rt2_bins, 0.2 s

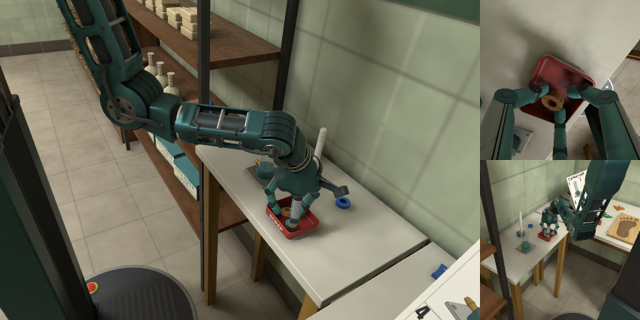R 449 -171 23, 0 0 -100, -99 -13 0, 35, tips 0 -29 152, 18 10 150, -25 14 152. Base. Camera 138 -617 558, 30 75 -60, 94 -33 6

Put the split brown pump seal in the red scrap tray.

0 128 128 128 128 128 128 187 128 126 128 129 128 128 127 129 128 128 128 128
